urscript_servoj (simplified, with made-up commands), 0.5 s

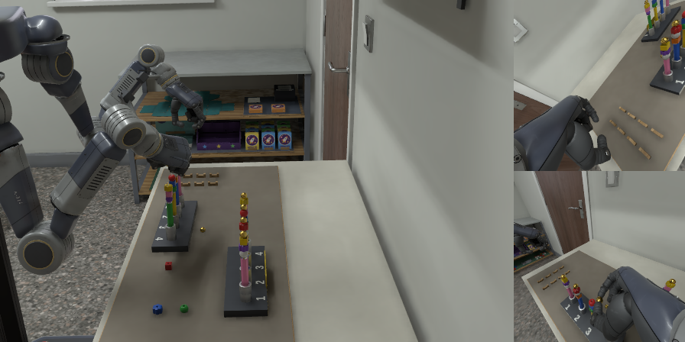R joints 21 27 -22 116 -127 100 -159, 416 -48 957, -24 56 -79, 92 39 -1, 2, tips 18 34 106, 18 57 108, 7 44 67, -10 42 60, -22 40 54. L joints 67 35 -39 114 50 -104 -20, 420 322 920, 0 0 -100, -93 37 0, 14, tips 17 -27 107, 17 -67 107, 7 -43 74, -10 -40 66, -22 -39 60. Torso joints 529. Base. Camera 631 -1271 1462, -1 92 -39, 100 0 -3
right: servoj([0.3626, 0.4640, -0.3908, 2.0161, -2.2252, 1.7389, -2.7674])
right: rq_move(249)
right: set_thumb([0.018, 0.034, 0.106])
right: set_index([0.018, 0.057, 0.108])
right: set_middle([0.007, 0.044, 0.067])
right: set_ring([-0.010, 0.042, 0.060])
right: set_little([-0.022, 0.040, 0.054])
left: servoj([1.1725, 0.6059, -0.6823, 1.9943, 0.8782, -1.8159, -0.3532])
left: rq_move(218)
left: set_thumb([0.017, -0.027, 0.107])
left: set_index([0.017, -0.067, 0.107])
left: set_middle([0.007, -0.043, 0.074])
left: set_ring([-0.010, -0.040, 0.066])
left: set_little([-0.022, -0.039, 0.060])
set_torso([0.529])
set_base([0.000, 0.000, 0.0000])

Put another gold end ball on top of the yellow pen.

right: servoj([0.3809, 0.6126, -0.7515, 2.1020, -2.5243, 1.7464, -2.6016])
right: rq_move(254)
right: set_thumb([0.018, 0.035, 0.105])
right: set_index([0.019, 0.054, 0.106])
right: set_middle([0.007, 0.044, 0.066])
right: set_little([-0.021, 0.040, 0.054])
left: servoj([1.1720, 0.6073, -0.6816, 1.9945, 0.8794, -1.8168, -0.3519])
left: rq_move(217)
left: set_little([-0.021, -0.039, 0.060])
set_base([0.000, 0.000, -0.0002])
